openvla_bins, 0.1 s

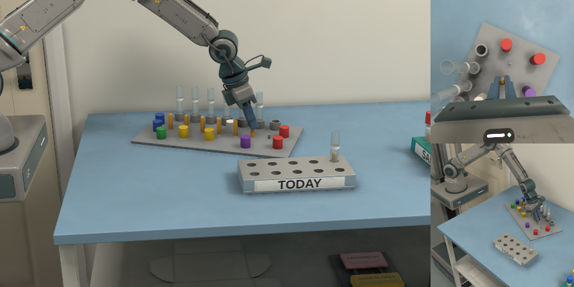R 98 -53 1714, 35 84 42, 20 37 -91, 11. Base. Camera 1492, -1 -93 -38

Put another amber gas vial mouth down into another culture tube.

128 124 126 128 128 128 21 128 128 128
